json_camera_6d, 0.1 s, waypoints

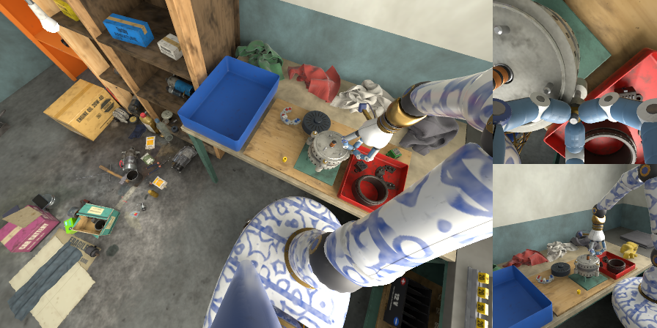R 368 -50 652, -10 38 92, 97 26 0, 9, tips 0 -13 133, 11 6 133, -11 6 133. Base. Camera 711, 0 -40 -91
{"arm": {"position": [0.368, -0.050, 0.652], "rotation": [0.235, -0.889, 0.393, 0.967, 0.255, 0.000], "gripper": 0.009, "thumb": [0.000, -0.013, 0.133], "index": [0.011, 0.006, 0.133], "middle": [-0.011, 0.006, 0.133]}, "base": [0.000, 0.000, 0.000]}

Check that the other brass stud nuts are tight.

{"arm": {"position": [0.368, -0.051, 0.653], "rotation": [0.247, -0.886, 0.393, 0.963, 0.270, 0.002], "gripper": 0.000, "thumb": [0.000, -0.005, 0.126], "index": [-0.002, -0.001, 0.122], "middle": [0.002, -0.002, 0.122]}, "base": [0.000, 0.000, 0.000]}
